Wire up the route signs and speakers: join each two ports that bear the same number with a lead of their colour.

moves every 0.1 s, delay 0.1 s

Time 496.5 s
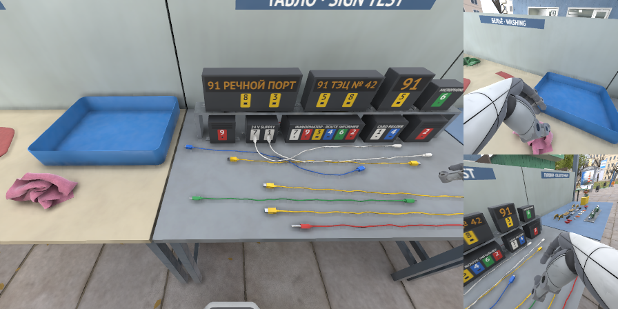C546 R640596327473577558591500542014t516529623i518573623m507547580r489544571e616629237 L340581330549577541564500423027t515471634i525428636m506428635r489427631e361500219 E500546

B500429499
B500427499
B500425499
B500424499
B500424500
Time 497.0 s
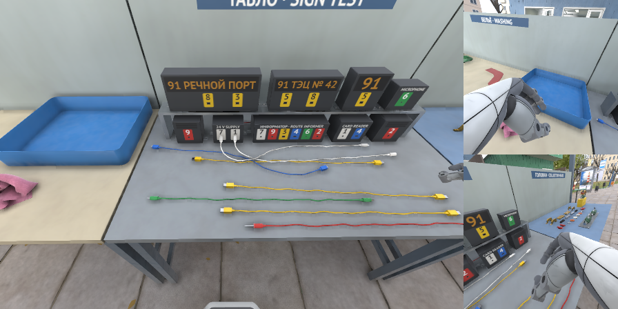C546 R640596327473577558591500542014t516529623i518573623m507547580r489544571e616629237 L340581330549577541564500423027t515471634i525428636m506428635r489427631e361500219 E500546

B500424500
B500424499
B500425499
B500426499
B500427499
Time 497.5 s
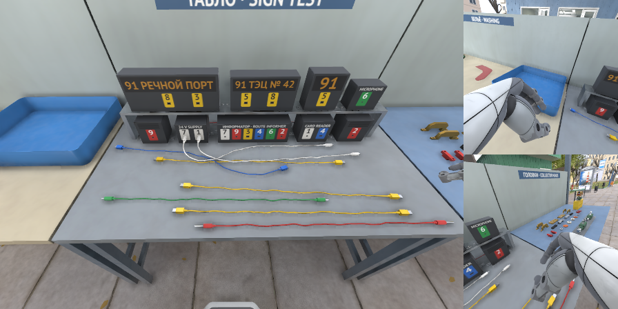C546 R640596327473577558591500542014t516529623i518573623m507547580r489544571e615629237 L340581330549577541564500423027t515471634i525428636m506428635r489427631e360500219 E500546

B499428499
B499431499
B500434499
B500437500
B500440500
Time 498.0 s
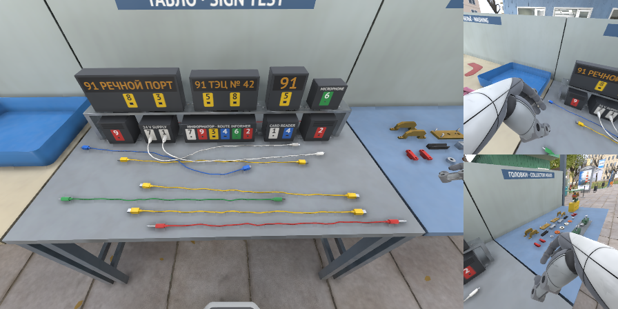C546 R640596327473577558591500542014t516529623i518573623m507547580r489544571e615629237 L340581330549577541564500423027t515471634i525428636m506428635r489427631e360500219 E500546

B500444499
B500448499
B500452500
B500456500
B500461499
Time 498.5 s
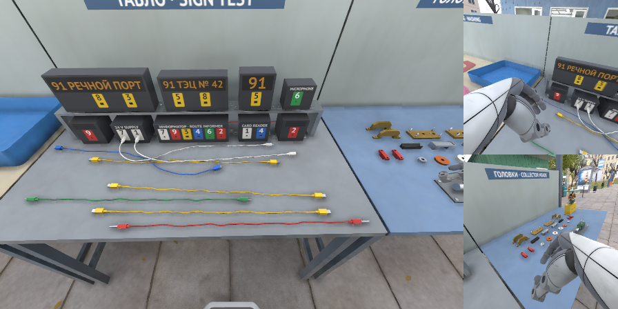C546 R640596327473577558591500542014t516529623i518573623m507547580r489544571e615629237 L340581330549577541564500423027t515471634i525428636m506428635r489427631e360500219 E500546

B500466499
B500471500
B500476500
B500482500
B500488500
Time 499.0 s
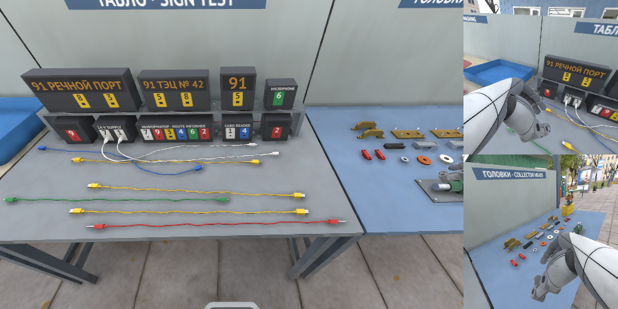C546 R640596327473577558591500542014t516529623i518573623m507547580r489544571e615629237 L340581330549577541564500423027t515471634i525428636m506428635r489427631e360500219 E500546

B500493500
hold
hold
hold
hold
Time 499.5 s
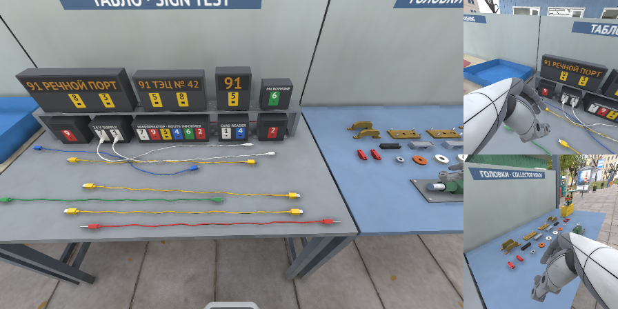C546 R640596327473577558591500542014t516529623i518573623m507547580r489544571e615629237 L340581330549577541564500423027t515471634i525428636m506428635r489427631e360500219 E500546

hold
hold
L502500500
L503504503
L506509508499501499500
